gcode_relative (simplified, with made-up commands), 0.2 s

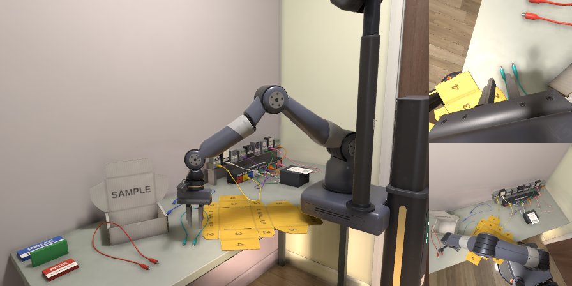R 336 547 70, -12 17 -98, 80 60 0, 25. Base. Camera -407 1165 549, 70 -69 -20, -70 -71 -4

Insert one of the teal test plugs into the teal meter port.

G91 G1 X1.7 Y2.1 Z-11.7 A0.0 B0.0 C0.2 S25.1
